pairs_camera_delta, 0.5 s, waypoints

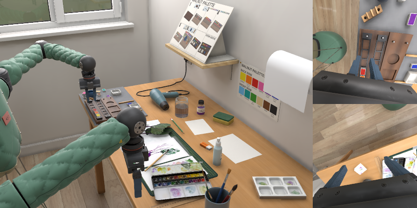R -69 240 1052, 2 90 43, -24 -41 88, 110. L -365 -29 1902, 2 90 43, 96 -13 24, 27. Base. Camera 857, -2 -90 -43

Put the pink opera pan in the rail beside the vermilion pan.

R: position x=+0 y=+0 z=+0 rotation rx=+0.0 ry=+0.0 rz=+0.0 | L: position x=-76 y=-76 z=+166 rotation rx=+0.1 ry=+14.0 rz=+6.7 | base forward=+0 left=+0 turn_left=+0.0
